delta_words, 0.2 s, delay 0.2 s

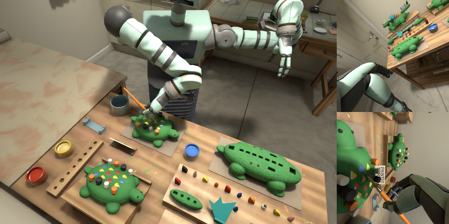R -79 510 469, -69 64 33, -43 0 -90, 8, tips 13 27 105, 20 47 105, 5 48 105. L 427 426 626, 0 100 0, -7 0 100, 81, tips 13 10 103, 18 -89 104, 3 -90 105. Base. Camera 632, 1 74 67, 100 -2 0

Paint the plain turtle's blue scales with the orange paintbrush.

R left 64 down 6 away 14 tipaway 0 close 8t501504500i500498500m500499499 L left 2 up 1 tipaway 0 B500500500
